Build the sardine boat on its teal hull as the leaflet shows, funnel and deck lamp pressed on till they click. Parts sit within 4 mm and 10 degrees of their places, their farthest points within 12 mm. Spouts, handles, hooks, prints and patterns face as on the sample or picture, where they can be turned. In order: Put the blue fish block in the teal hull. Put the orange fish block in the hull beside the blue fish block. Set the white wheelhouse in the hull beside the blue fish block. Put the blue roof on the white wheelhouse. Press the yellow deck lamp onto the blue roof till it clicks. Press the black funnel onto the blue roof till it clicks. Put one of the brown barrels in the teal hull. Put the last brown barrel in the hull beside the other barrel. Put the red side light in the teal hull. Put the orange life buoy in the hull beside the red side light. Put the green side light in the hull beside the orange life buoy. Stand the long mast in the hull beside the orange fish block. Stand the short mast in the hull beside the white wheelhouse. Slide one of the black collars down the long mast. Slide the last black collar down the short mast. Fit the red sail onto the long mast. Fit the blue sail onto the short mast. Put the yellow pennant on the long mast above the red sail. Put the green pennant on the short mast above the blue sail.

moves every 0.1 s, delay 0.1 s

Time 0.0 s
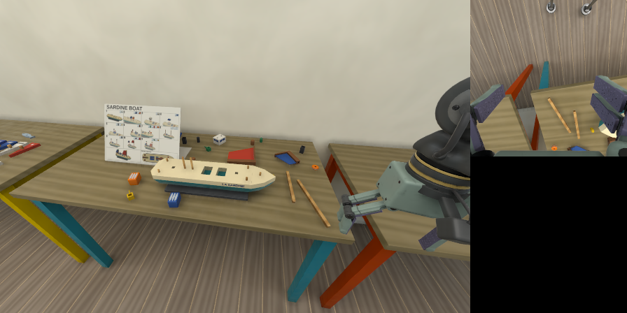C536 R569577294500600500405500532120e584549210 E519536

hold
B502503503
B509510511
B517519522
B524528532
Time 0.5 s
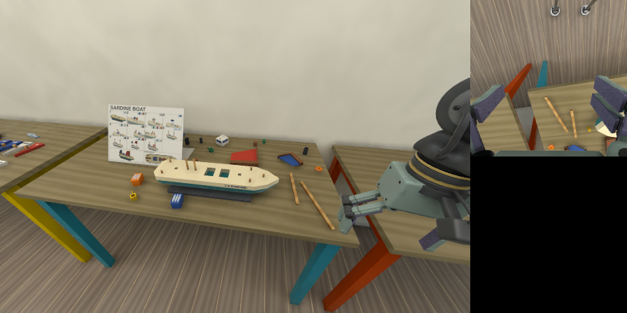C536 R569577294500600500405500532120e584549209 E519536

B528535539
B529537541
B528535539
B525530534
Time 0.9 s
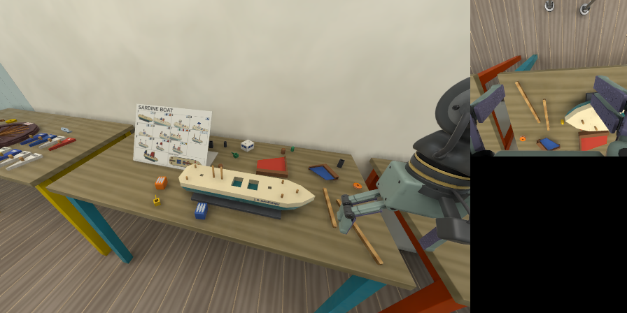C536 R569577294500600500405500532120e585549207 E519536

B519522525
B510512514
hold
hold
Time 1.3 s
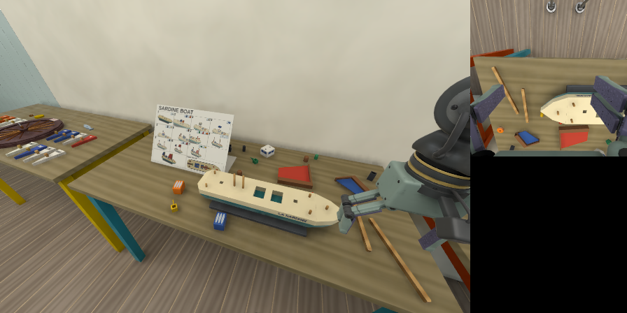C536 R569577294501600499405501532120e584548210 E519536

hold
hold
hold
hold
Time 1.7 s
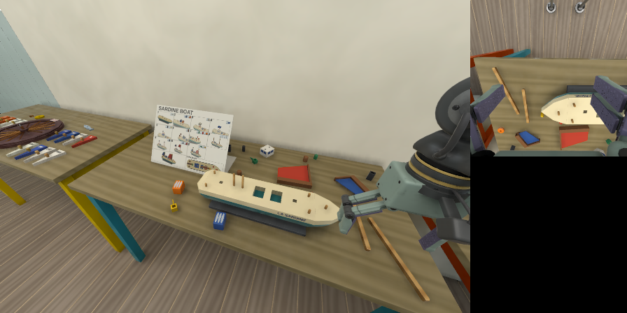C536 R569577294500600500405500532120e584549210 E519536

hold
R489504506
R477508513500499500481
R463514521
R453518526500498500464
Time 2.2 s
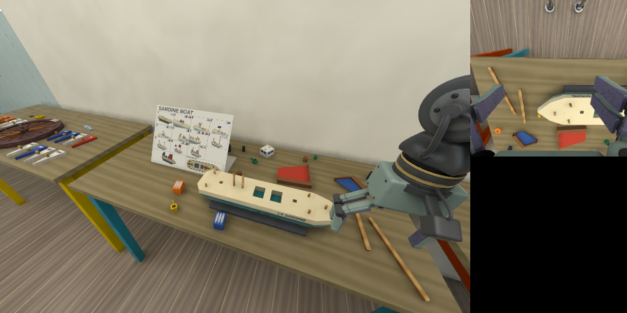C536 R565579296501600500405500531119e584548213 E519536

R447520529500497500500e515500549
R445520531500497501460e514501558
R444520532500496501467e507494559
R445520531501496501465e503498565
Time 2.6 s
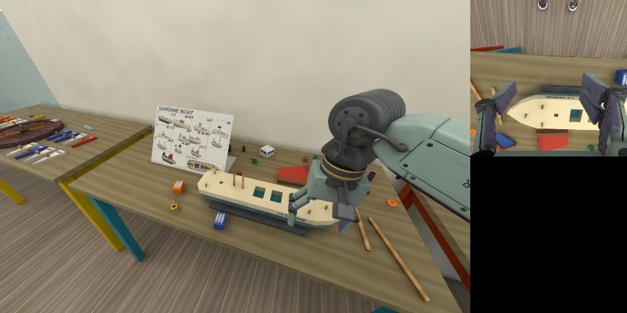C536 R544587308501600499404501528089e589545232 E519536

R444520530501496501500e503512575
R445521531501496501500e496511576
R445522531500496501500e488513577
R446522530500497501500e481511572
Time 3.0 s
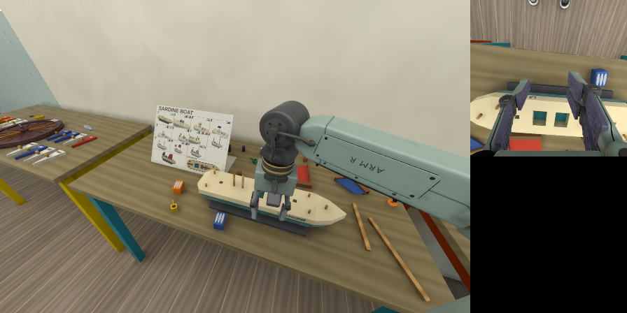C536 R520596320501600499403501522054e588546263 E519536

R445525530501497501500e474508567
R449527529501497500500e473517563
R456529524e475523554
R466530519501499501500e479518538
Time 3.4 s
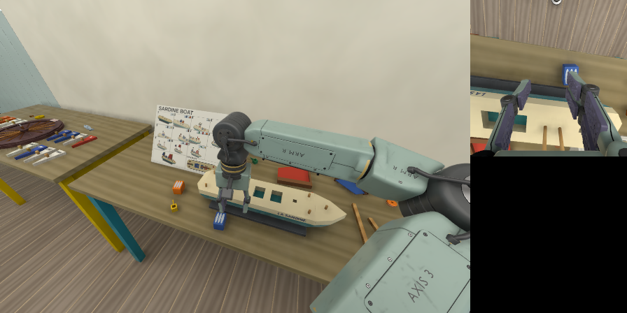C536 R495608334501600499402501517054e575554298 E519536

R480528512501499501500
R492524505
R499515502
R500506501
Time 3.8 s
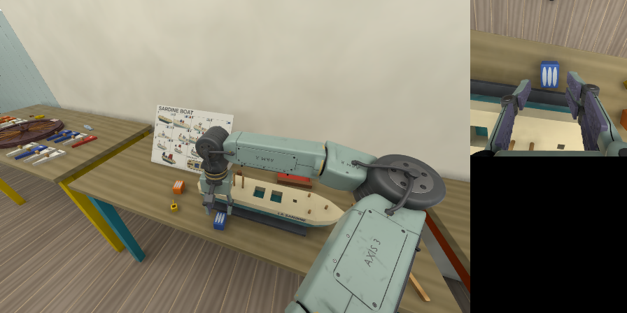C536 R487618338501600499401501516054e571557304 E519536

hold
hold
R500510500
R499519501501501500500
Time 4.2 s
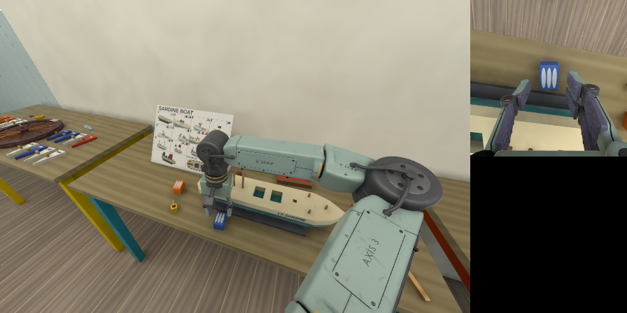C536 R487620338500600500401500516054e571558304 E519536

R499523501
R499521500
R500513500
R500505500
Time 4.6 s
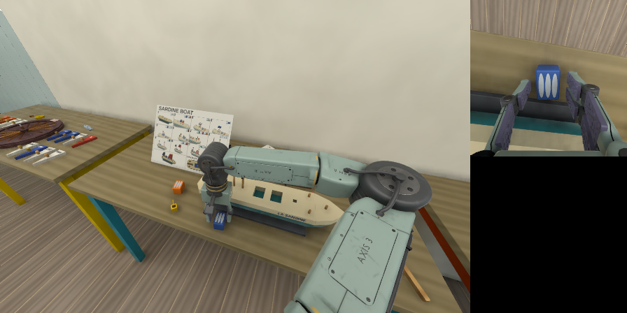C536 R487629338500600500401500517054e571562305 E519536

hold
R500500500500500501460
R500499500500500501460
R500499500500500500460
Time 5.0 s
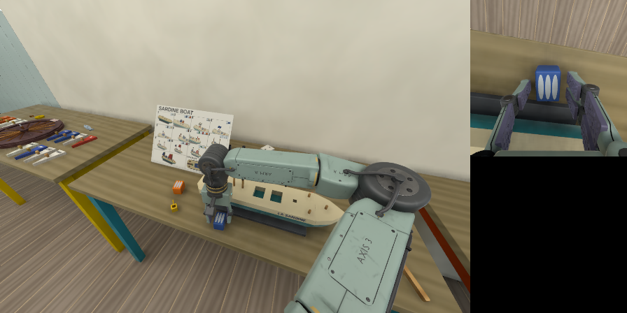C536 R487629338499600500401499517050e572563305 E519536

R500500500500500500460
R500500500500500500460
R500500500500501500464
hold
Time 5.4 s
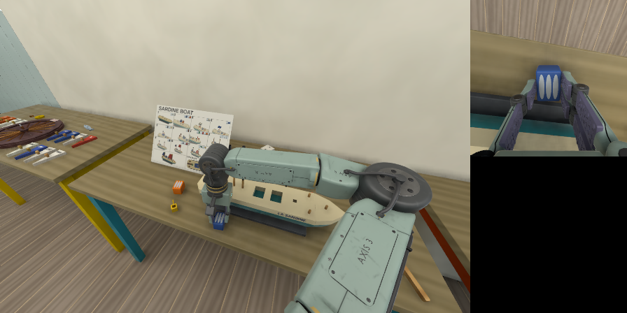C536 R487629338500600500402500518035e571563305 E519536

hold
hold
hold
R500489500
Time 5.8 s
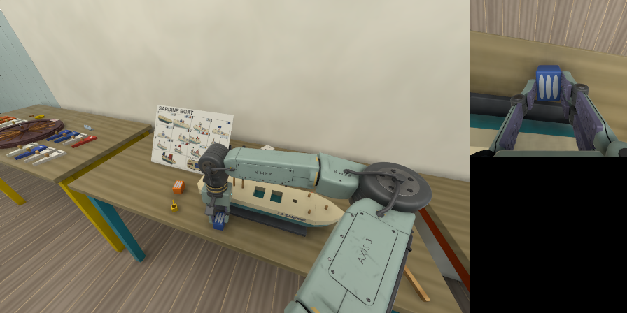C536 R487629338500600500402500518035e571562305 E519536

R501477499
R507469496
R514466493500501500500
R524463487500502500500
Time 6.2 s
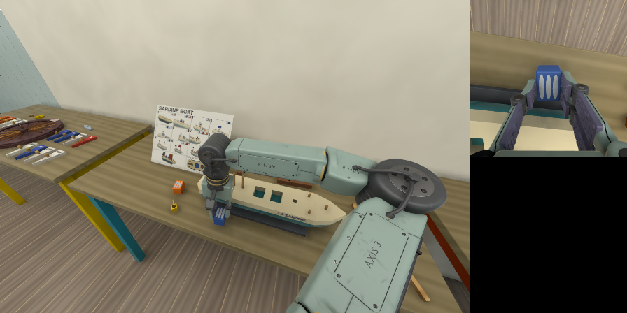C536 R490617337499600501402499519035e574557301 E519536

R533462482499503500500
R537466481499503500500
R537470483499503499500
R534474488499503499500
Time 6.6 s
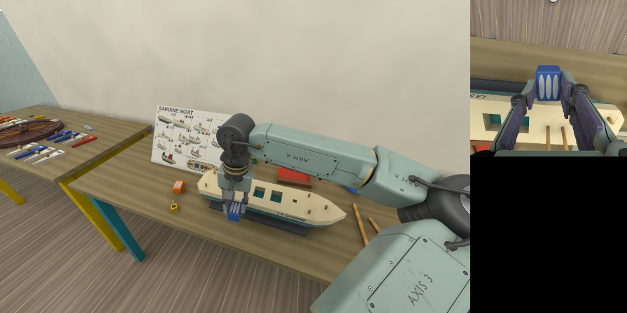C536 R503604330499600501402499522035e581554289 E519536

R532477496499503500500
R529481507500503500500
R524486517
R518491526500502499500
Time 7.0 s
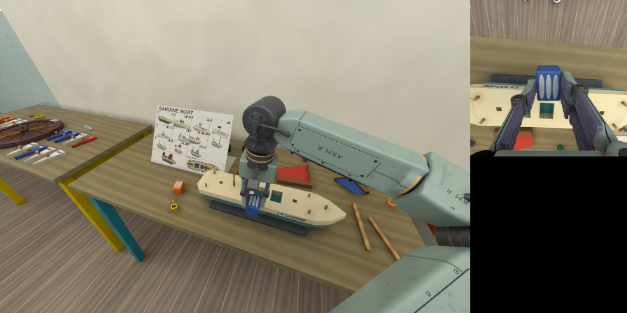C536 R515595330499600501404499526035e586554277 E519536

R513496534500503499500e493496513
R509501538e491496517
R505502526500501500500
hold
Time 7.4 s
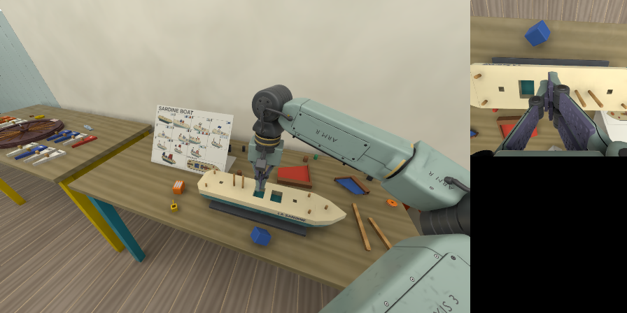C536 R521593344499600500404499529000e584553282 E519536

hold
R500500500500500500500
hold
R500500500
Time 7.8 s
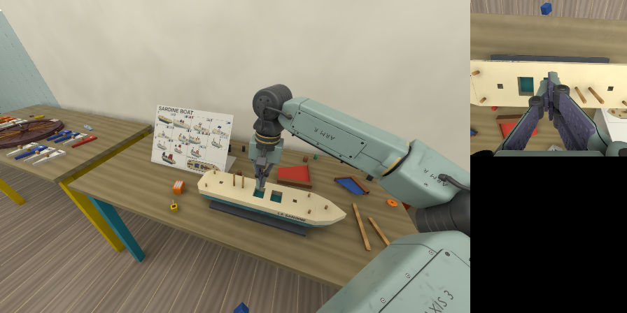C536 R521593345499600499404499529000e584553283 E519536

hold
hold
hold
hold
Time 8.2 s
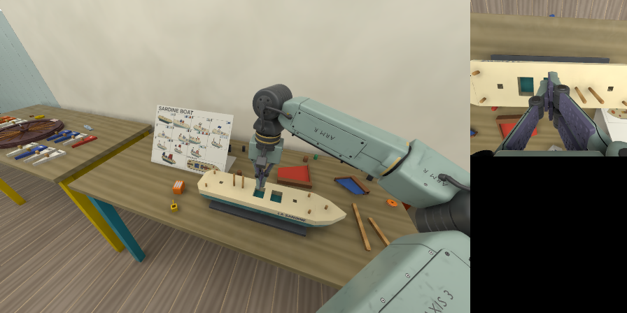C536 R521593345499600499404499529000e584553283 E519536

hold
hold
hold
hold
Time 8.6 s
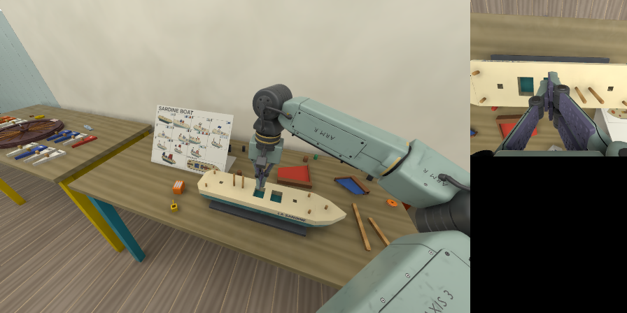C536 R521593345499600499404499529000e584553283 E519536

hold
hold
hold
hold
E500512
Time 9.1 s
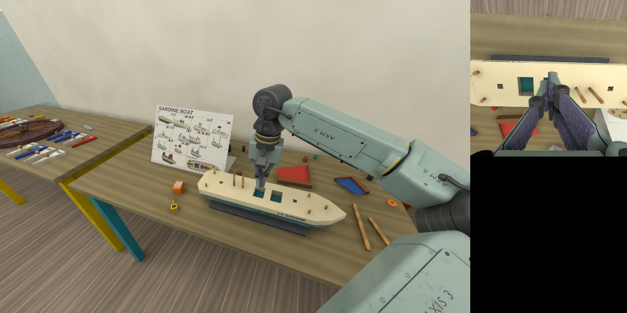C536 R521593345499600499404499529000e584553283 E519536

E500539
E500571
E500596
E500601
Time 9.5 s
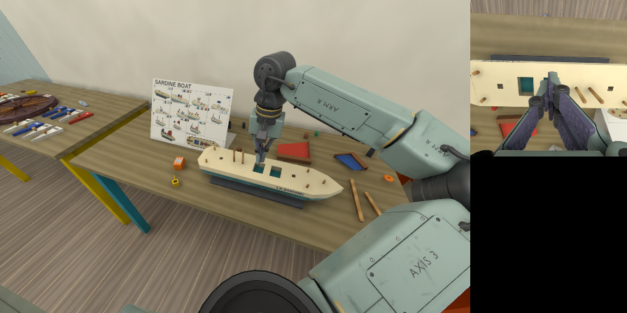C546 R521589346499600499404499529000e584550284 E519546

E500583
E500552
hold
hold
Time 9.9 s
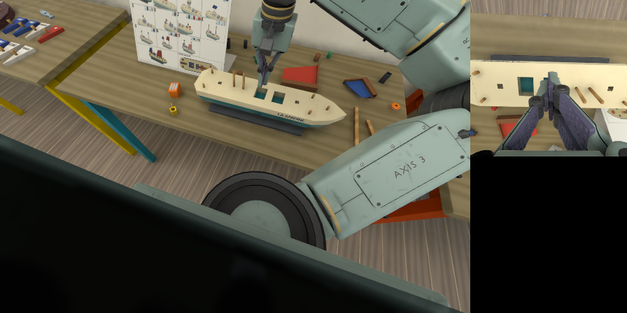C566 R521583351499600499404499529000e584544289 E519565

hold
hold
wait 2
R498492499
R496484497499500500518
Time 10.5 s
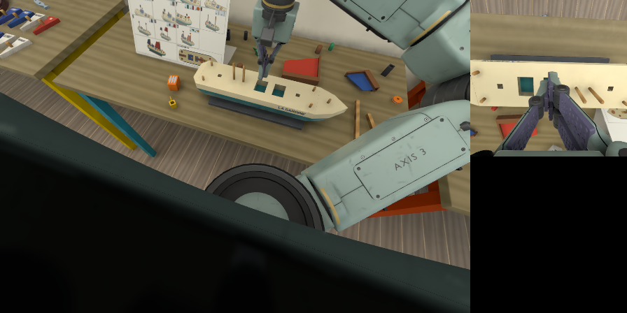C567 R521583351499600499404499529000e584543289 E519566

R488483493498500501500
R480487488497500501540
R470493481495500501540
R460496475493501502540
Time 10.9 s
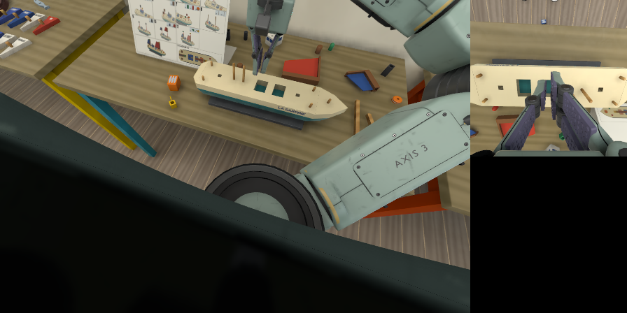C567 R516577348498600497404499530010e581540291 E519566

R454500472491501503540
R450504469489501503540e483491520
R448507468488501504540e481493522
R446508466488501504540e479498526
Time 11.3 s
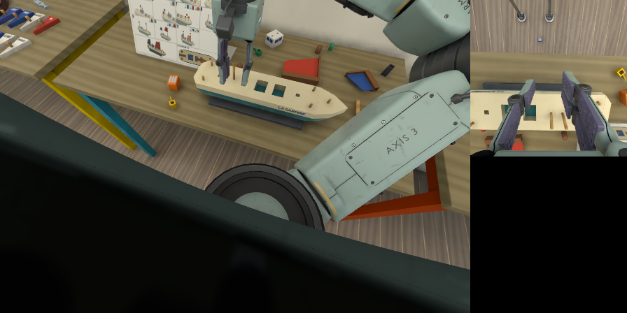C567 R498577336495599485405500531045e575536298 E519566

R448508467490501504540e479512533
R452508470491501503537e480514532
R462507477494501503500
R473505483496500502500
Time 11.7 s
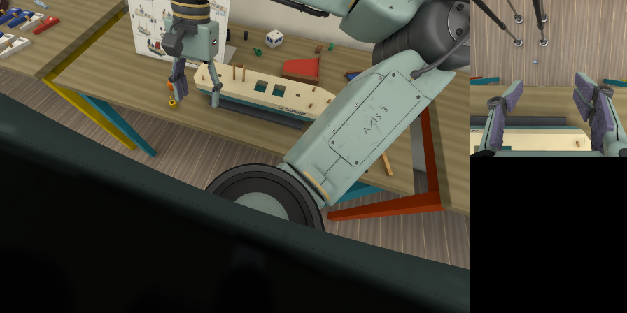C567 R476580322491595471405501532081e566538310 E519566

R486502491
hold
hold
hold
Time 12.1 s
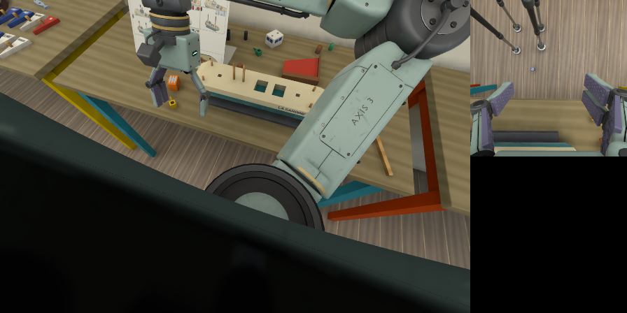C567 R469581318490594467405501532100e562538314 E519566

B499500500
B492500500
B480500500
B465500500
